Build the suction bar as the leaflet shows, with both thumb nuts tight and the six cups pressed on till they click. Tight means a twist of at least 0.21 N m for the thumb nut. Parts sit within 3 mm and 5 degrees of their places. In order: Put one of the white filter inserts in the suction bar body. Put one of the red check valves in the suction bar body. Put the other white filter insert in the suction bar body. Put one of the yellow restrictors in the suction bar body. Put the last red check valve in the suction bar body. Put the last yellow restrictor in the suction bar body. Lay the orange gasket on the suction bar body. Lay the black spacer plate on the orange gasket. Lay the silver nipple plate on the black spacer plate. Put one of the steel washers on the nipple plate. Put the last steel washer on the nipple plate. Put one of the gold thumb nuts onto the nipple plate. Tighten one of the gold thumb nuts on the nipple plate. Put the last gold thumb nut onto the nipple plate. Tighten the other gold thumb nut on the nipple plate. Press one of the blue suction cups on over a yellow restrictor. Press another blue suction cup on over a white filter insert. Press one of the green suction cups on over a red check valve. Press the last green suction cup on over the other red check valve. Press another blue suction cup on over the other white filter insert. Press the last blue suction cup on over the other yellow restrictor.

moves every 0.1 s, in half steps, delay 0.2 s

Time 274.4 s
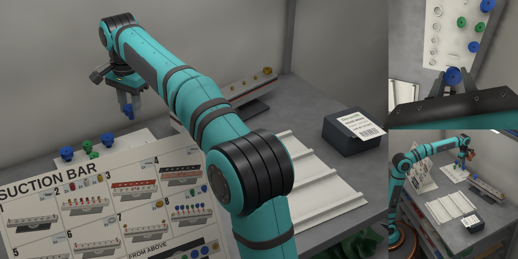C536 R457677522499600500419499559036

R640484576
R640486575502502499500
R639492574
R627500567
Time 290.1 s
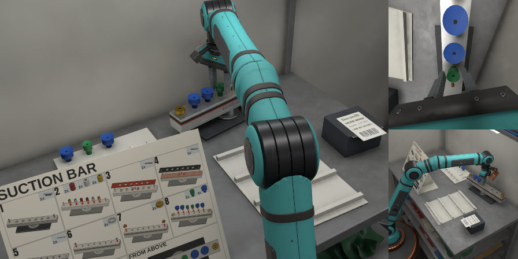C536 R513685556502600501421500561037

hold
R499466496
R494438495500500500503
R470422480
R438432465
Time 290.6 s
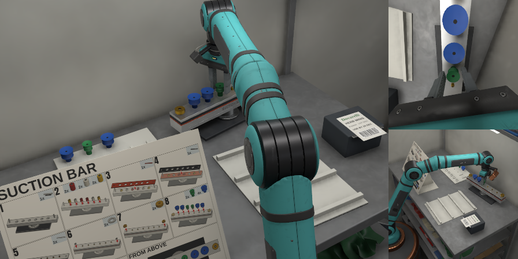C536 R513683556502600501421500561037

R400462443500502500500
R374488431
R360510424500504503500
R356518422
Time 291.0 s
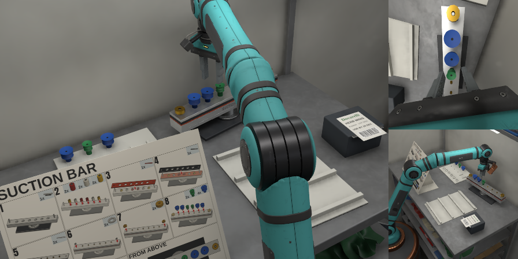C536 R502673550502600502421500561040

R354520424498504504500
R352522426498502504500
R348526432501502504500
R347528436502502506500
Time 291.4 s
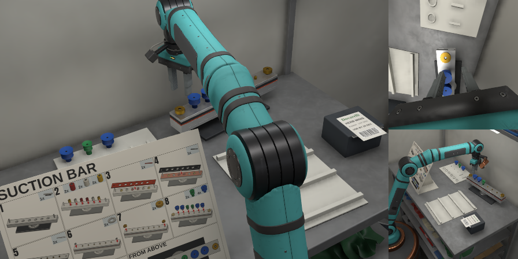C536 R479677538501600501422500563040

R347530439504502507500
R346532445504502507500
R344534450505502509500
R344536453506502508500
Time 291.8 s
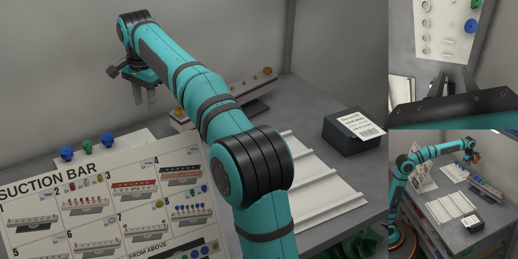C536 R454682528498600502423497564040

R347536453506502508500
R359538457506502508500
R398548469
R440556482
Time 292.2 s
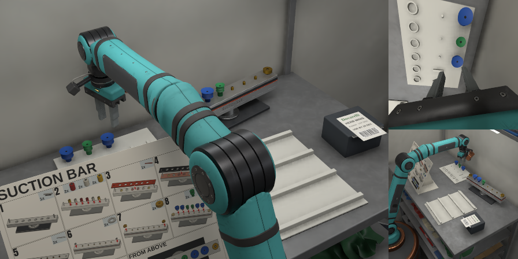C536 R428688520495600506424492564040

R478544493
R493524498500500503500
hold
hold
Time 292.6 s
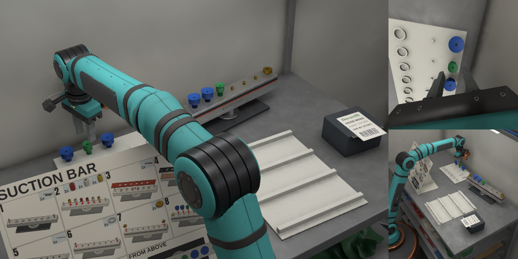C536 R418696517493600507424490565040

R502498499
hold
hold
hold
hold
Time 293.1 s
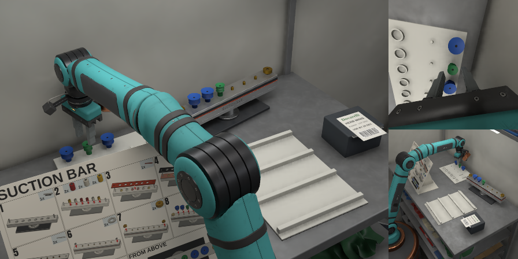C536 R417697517492599507424490565040

R504498499
hold
hold
hold
R499496498
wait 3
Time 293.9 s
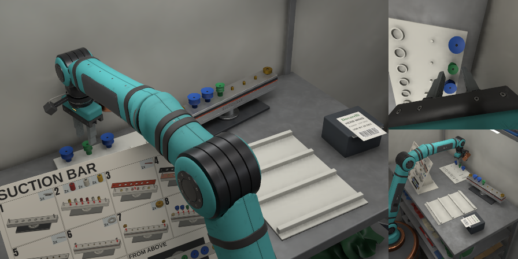C536 R418697517492599507424489565040

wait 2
R502516499
R502534499
R502550499
R500548500
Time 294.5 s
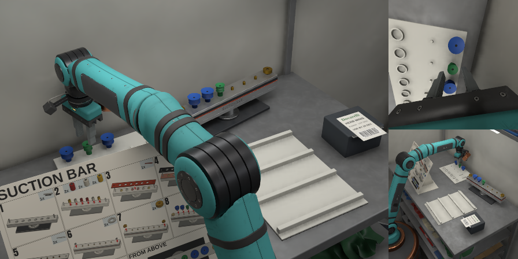C536 R418698517492599507424489565040

R500534497
hold
hold
R502498499
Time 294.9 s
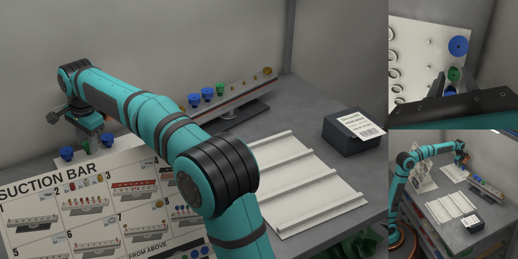C536 R418706517492599507424490565040

hold
hold
R502498499500500500460
hold
hold
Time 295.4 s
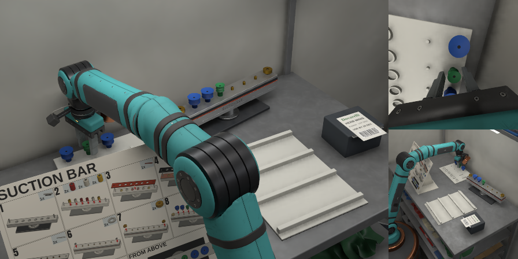C536 R418706517492599507424489565037

hold
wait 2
R500468497
R502438499
R515408503
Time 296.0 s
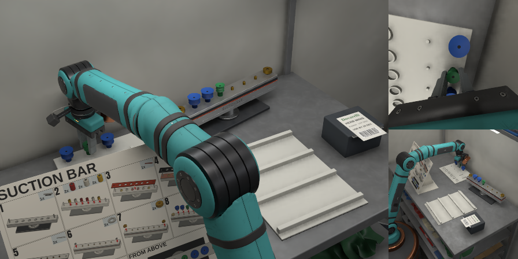C536 R418706517492599507424490565026

R535400507499500498500
R571410518497500497500
R606424528496498495500
R632438537495498494500
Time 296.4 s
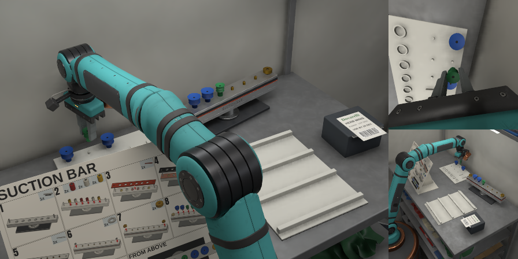C536 R422691518493600506424490565026

R643446538495498494500
R645450542495498491500
R645452542496498493500
R646458547496498493500
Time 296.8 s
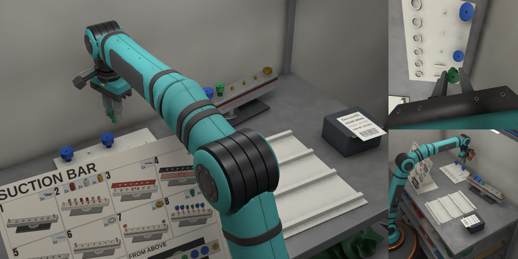C536 R444682525495600503423494564026

R646464551496498495500
R645470557496498495500
R643474561
R641482566499498496500
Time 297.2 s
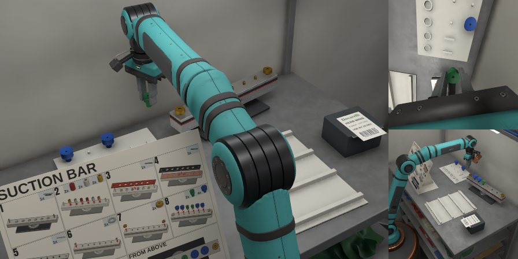C536 R468675533498600501422498563026

R641486569
R637492572500498497500
R637494575
R637496575502498499500
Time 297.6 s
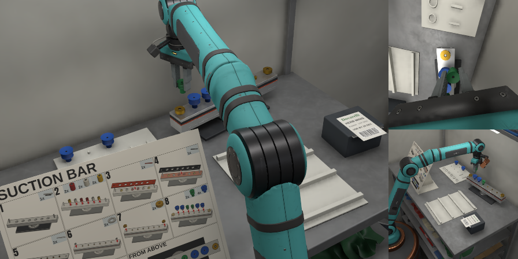C536 R491673545499600500422500562026

R635498574502498499500
R625508567
R606520557500498500500
R568538535
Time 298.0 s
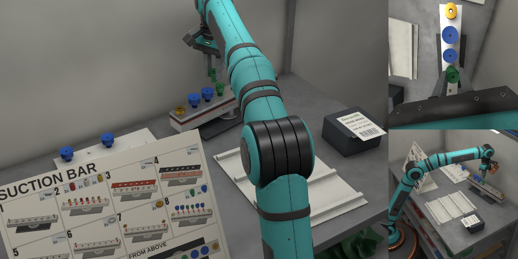C536 R514673558499600500421499562026

R535550516
R511542501
hold
R500504497502500499500
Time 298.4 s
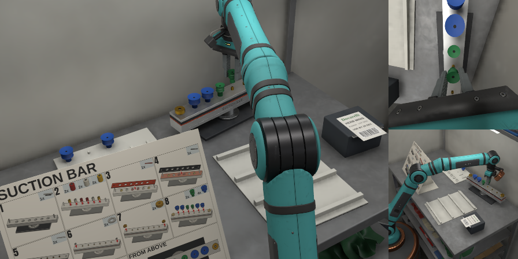C536 R522681563499600500421500561026

hold
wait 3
R498496497
hold
hold
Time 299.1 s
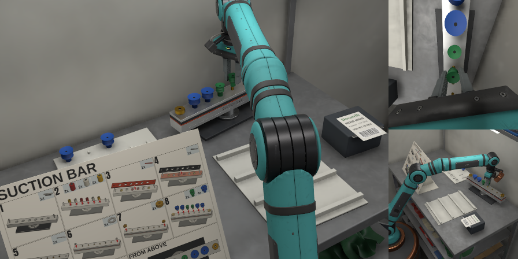C536 R523682563500600500421500561026

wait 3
R499500498503500500500
R499504498507500500500
R497506500508500501500
R499508498
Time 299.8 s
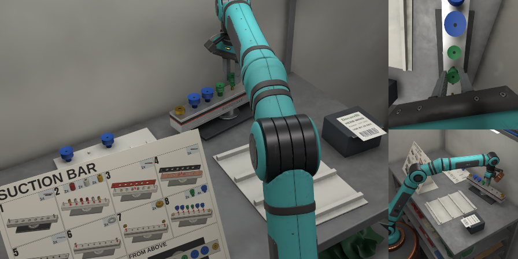C536 R522682563500600501421499561026

R499508498
R500512497
R499512498502500499500
R499514498
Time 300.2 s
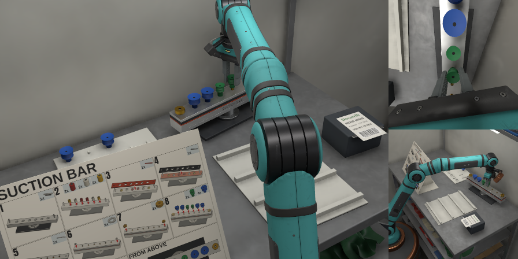C536 R522684563499600504421497561026

R499514498
R499516498
R499518498
hold
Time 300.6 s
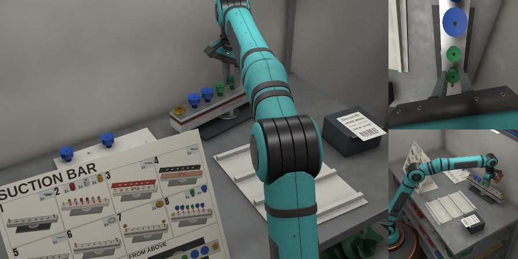C536 R522685563500600505421497561026

hold
hold
R499500498
R499492498
hold
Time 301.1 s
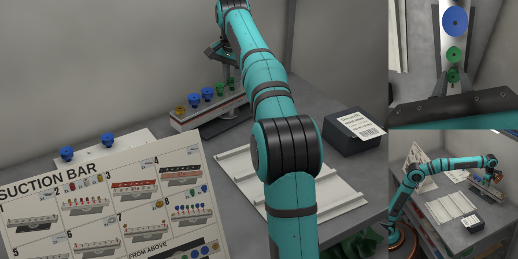C536 R522686563500600504421497561026

R500490497
hold
hold
R499492498501500502511
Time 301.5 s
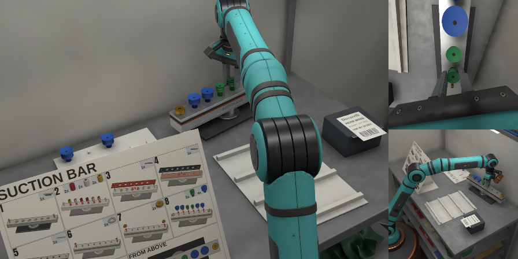C536 R522686563500600504421498561026

R499494498
hold
hold
hold
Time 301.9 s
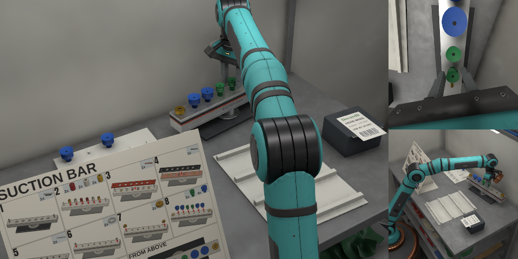C536 R522685563499600504421497561037

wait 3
R499466496
R495438494500500500513
R471420482
R442428467499500498500
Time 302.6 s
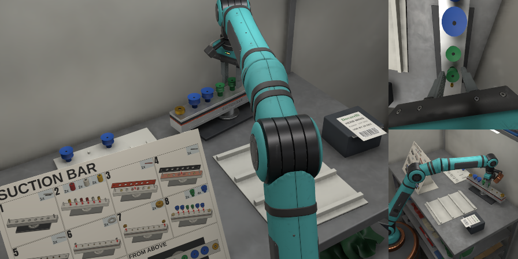C536 R522682563499600504421497561045

R404456448
R380482433497502500500
R363504424
R359512422497504500500
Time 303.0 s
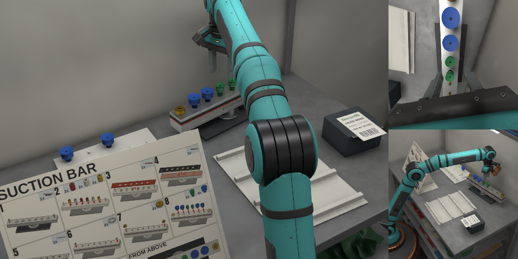C536 R509673556500600504421498561050

R357512421497504500500
R357512422
R355516424497502502500
R354518428498502504500
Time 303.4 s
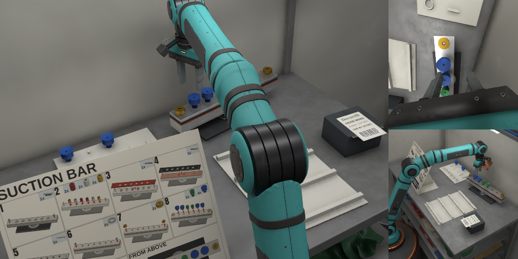C536 R486676544501600502422499563050

R353528434501502504500
R353534440502502506500
R352542446504502507500
R351546452506502511500
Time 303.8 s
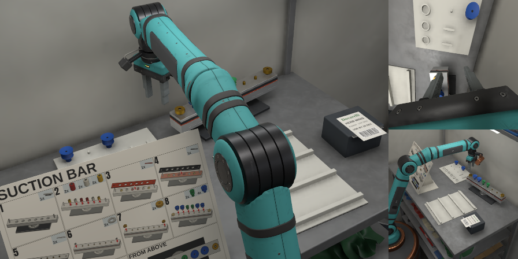C536 R462680533499600502423498564050

R356550458506502511500
R367554463508502509500
R404558473506502508500
R445562484
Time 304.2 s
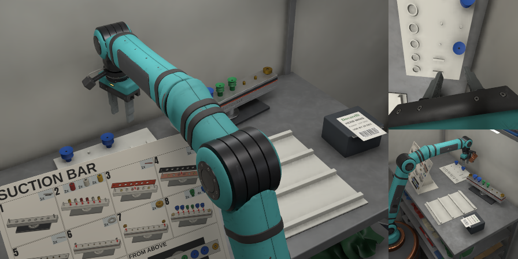C536 R438688526494600505424492564050

R479544494
R496524498
hold
hold
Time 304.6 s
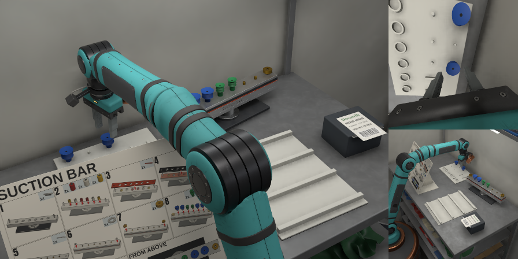C536 R431697524492599507424490565050

hold
hold
hold
hold
R502498499
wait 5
R502516499
R502534499
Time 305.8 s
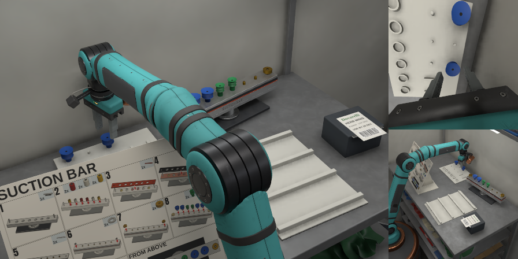C536 R431697524492599507424489565050

R502548499
R500548500
R500532497
hold
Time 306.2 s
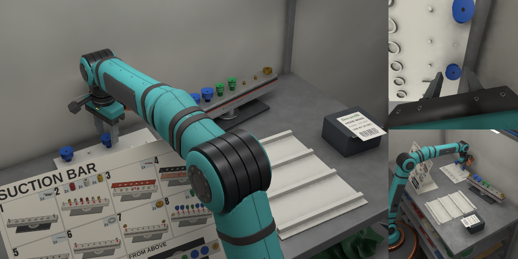C536 R431704524492599507424490565050

hold
hold
hold
R502498499500500500460
R502498499500500500460
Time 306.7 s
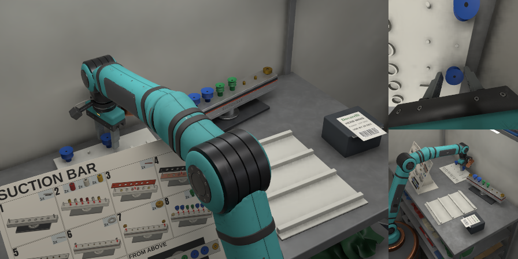C536 R431706524492599507424489565050

R502498499500500500460
R500498497500500500490
R500498497500500500490
R500498497500500500490
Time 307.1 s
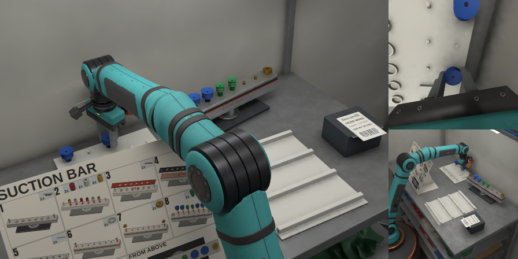C536 R431706524492599507424490565036

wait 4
R502468499
R502440499
R513408502
R532400507499500498500
R568406518
R601420529496498495500
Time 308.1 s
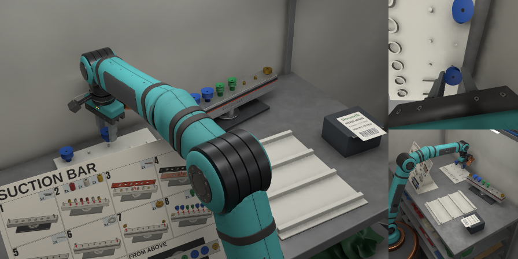C536 R432697525492599507424490565036

R626432534495498494500
R637440538495498494500
R640444539495498494500
R641446540495498494500
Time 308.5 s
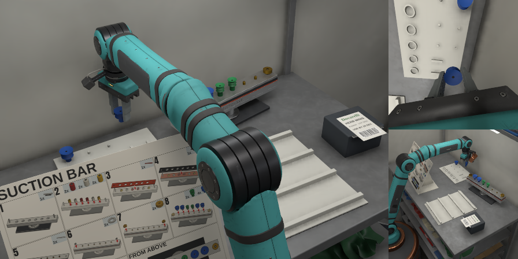C536 R448684529494600505424493564036

R641450544496498493500
R640456550496498493500
R640464556498498494500
R640472561
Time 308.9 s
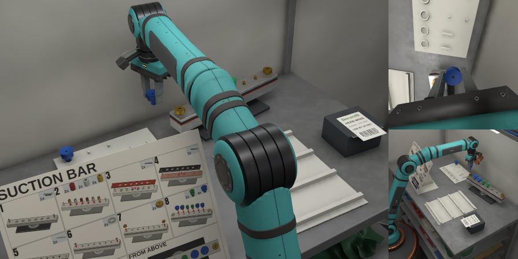C536 R471675537497600502423497564036

R638482565497498497500
R638488568
R634494574500496497500
R634502577
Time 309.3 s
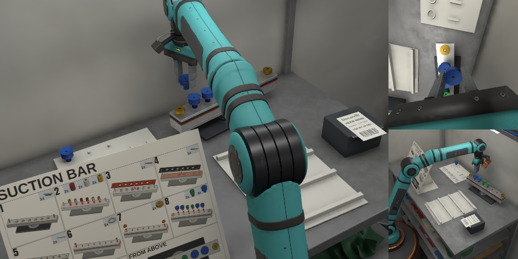C536 R494671547499600500422499563036

R632504579
R630508578499498498500
R617516571
R598530561500498500500
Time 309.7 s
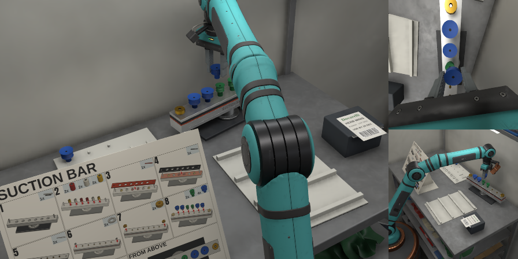C536 R516672560499600500421499562036

R562546538
R533552517
R510542503
hold
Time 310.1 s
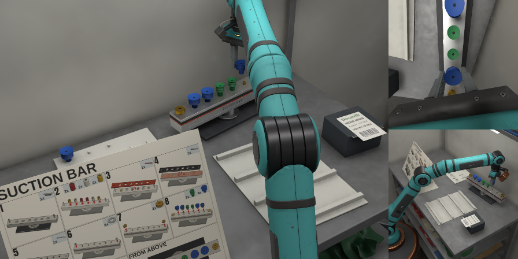C536 R531677570499600500421500561036

hold
hold
hold
hold
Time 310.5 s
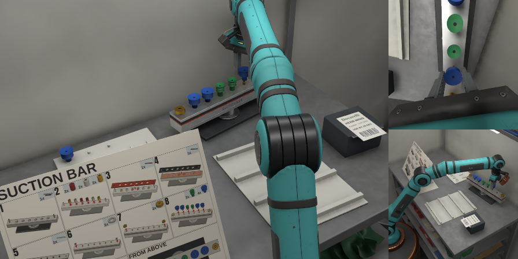C536 R532682570499600500421500561036

hold
R498496497
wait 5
R500498497
R501502494502500499500
R501506494503500500500
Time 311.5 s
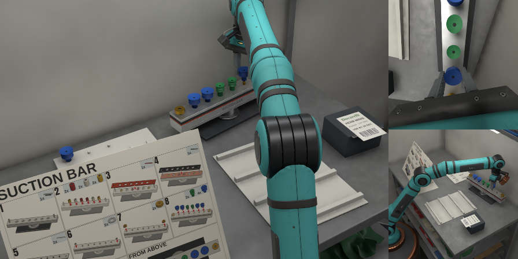C536 R532682570499600500421500561036

R499510496
R500510497
R500510497
R500512497
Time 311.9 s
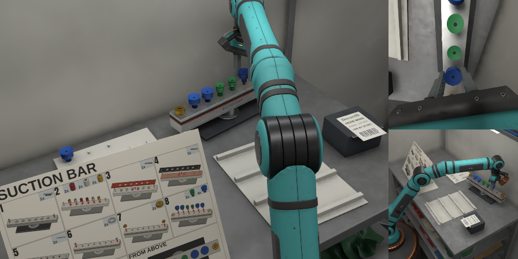C536 R532683570499600501421499561036

R500514497
R500516497
R500518497
R500518497
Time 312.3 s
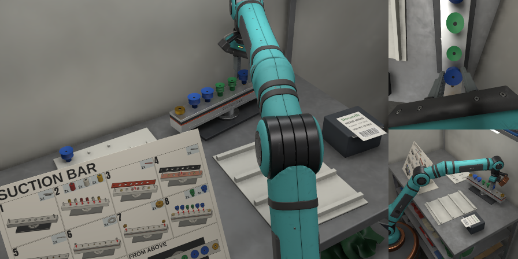C536 R532685570499600502421498561036

hold
hold
R500500497
R500492497
R500490497
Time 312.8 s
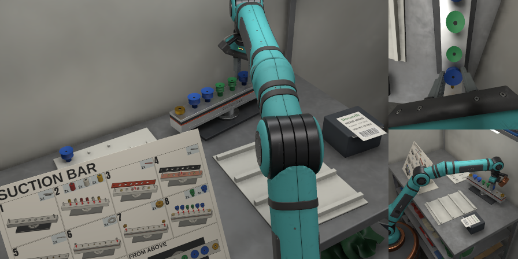C536 R532686570499600502421498561036

hold
hold
hold
R499492496500500500511
R499494496
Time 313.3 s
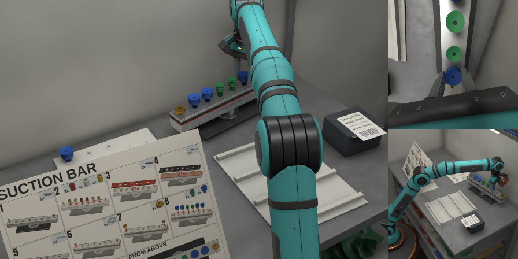C536 R532686570499600501421499561036

hold
hold
hold
hold
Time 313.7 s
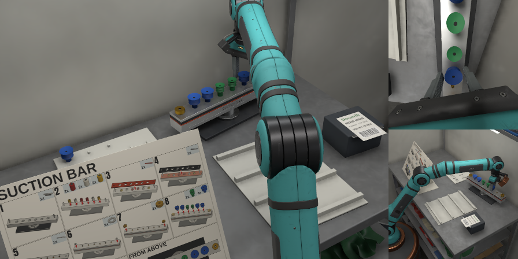C536 R532685570499600501421499561047

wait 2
R500466497
R496438495502500499503
R473418481
R442426464
